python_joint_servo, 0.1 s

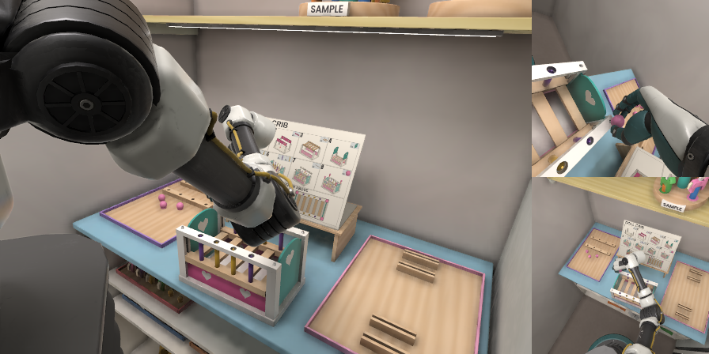R joints 24 37 83 67 -84 -70, 507 -390 190, 18 -8 -98, 41 91 0, 18, tips 15 28 124, 24 60 126, 6 63 125, -10 43 56, -22 42 51. Torso joints 440. Base. Camera -291 -217 601, 85 -33 -40, -35 -94 3
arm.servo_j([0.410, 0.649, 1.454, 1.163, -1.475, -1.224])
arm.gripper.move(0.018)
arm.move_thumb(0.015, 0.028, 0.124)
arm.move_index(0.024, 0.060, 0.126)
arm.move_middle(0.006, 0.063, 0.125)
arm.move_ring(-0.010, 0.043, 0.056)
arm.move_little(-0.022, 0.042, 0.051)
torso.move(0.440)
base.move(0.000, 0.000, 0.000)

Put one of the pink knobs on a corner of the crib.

arm.servo_j([0.413, 0.648, 1.447, 1.162, -1.474, -1.229])
arm.gripper.move(0.003)
arm.move_thumb(0.016, 0.039, 0.122)
arm.move_index(0.023, 0.054, 0.124)
arm.move_middle(0.006, 0.058, 0.123)
arm.move_little(-0.021, 0.041, 0.051)
